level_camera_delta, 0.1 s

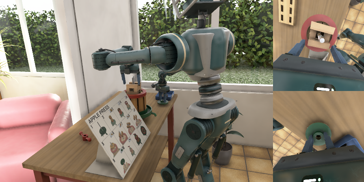R 170 612 1661, -1 100 0, -64 -1 77, 36. L -55 371 1363, 6 98 19, 95 0 -33, 88. Base. Camera 648, -2 30 95, 100 6 0

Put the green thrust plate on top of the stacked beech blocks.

R495459494500500500464 L475485484499492499464 B500500500
